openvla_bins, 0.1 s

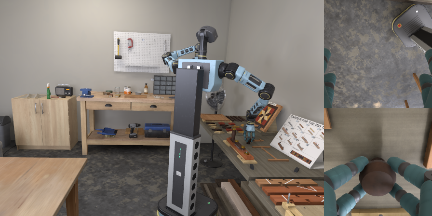R 717 264 1860, -4 98 21, 6 21 -98, 22, tips 19 -19 130, 19 19 130, -19 18 130, -19 -19 130. L 329 -349 2125, -4 98 21, 15 22 -96, 112, tips 18 66 131, 19 -66 131, -19 -66 131, -19 66 131. Base. Camera 660, 4 -98 -21

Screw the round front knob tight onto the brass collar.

128 128 128 128 128 128 15 128 128 128 128 127 127 128 128 128 128 128 128 128 128 128 128 128 128 254 128 128 128 128 128 128 128 128 128 128 128 128 128 128 128
